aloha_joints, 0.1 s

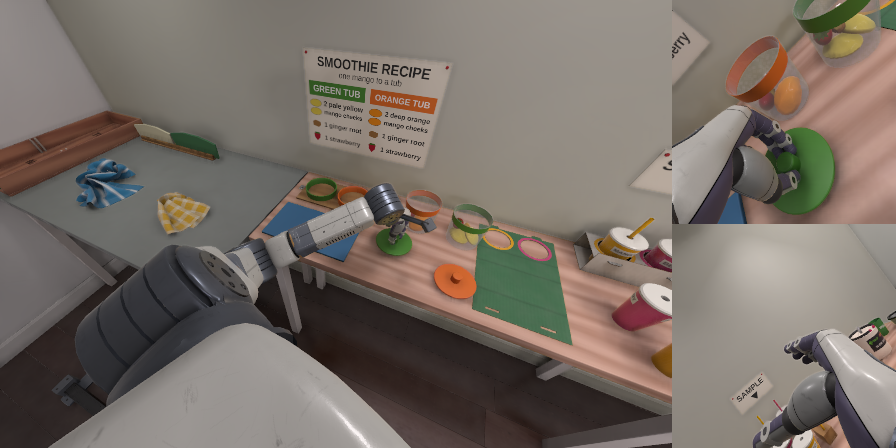R joints -10 26 44 131 -103 40 -134, 460 -388 355, 71 70 -2, 66 -66 36, 96, tips 15 -12 123, 21 106 124, 4 106 125, -13 107 122, -28 104 102. L joints 21 39 -20 105 21 -80 39, 573 323 36, 0 0 -100, -97 -26 0, 17, tips 15 -29 124, 24 -61 126, 7 -62 125, -10 -40 57, -21 -40 52. Torso joints 665. Base. Head 48 45. Camera 104 61 599, 47 53 -71, 74 -67 0
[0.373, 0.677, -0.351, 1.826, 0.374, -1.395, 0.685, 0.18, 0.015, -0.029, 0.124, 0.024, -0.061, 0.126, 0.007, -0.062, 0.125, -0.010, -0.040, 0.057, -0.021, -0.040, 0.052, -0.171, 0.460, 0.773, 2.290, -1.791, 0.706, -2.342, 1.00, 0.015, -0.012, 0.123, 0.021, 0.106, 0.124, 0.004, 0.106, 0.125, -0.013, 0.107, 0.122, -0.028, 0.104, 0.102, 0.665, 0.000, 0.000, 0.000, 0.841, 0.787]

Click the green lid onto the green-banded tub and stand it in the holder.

[0.424, 0.681, -0.342, 1.865, 0.403, -1.477, 0.681, 0.02, 0.017, -0.048, 0.118, 0.022, -0.050, 0.122, 0.006, -0.054, 0.122, -0.010, -0.041, 0.057, -0.021, -0.041, 0.051, -0.171, 0.460, 0.774, 2.289, -1.790, 0.706, -2.343, 1.00, 0.015, -0.012, 0.123, 0.021, 0.106, 0.124, 0.004, 0.106, 0.125, -0.013, 0.107, 0.122, -0.028, 0.104, 0.102, 0.665, 0.000, 0.000, 0.000, 0.840, 0.786]
